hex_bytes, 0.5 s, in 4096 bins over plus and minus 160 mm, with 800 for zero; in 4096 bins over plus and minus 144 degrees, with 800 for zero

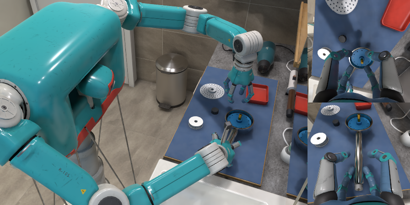R 217 783 659, 36 64 68, 41 55 -73, 46, tips 0 -36 123, 35 0 123, 0 24 125, -24 0 125. L 282 712 845, 0 100 0, 69 0 72, 44, tips 0 29 123, 29 0 124, 0 -29 123, -29 0 123. Base. Camera 832, -1 66 75, 100 2 0

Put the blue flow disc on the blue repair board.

800800800800800800C0E80080080080080080080080080080080080065671EAF6800800800A6B800800800800800800800800800800800800800800800
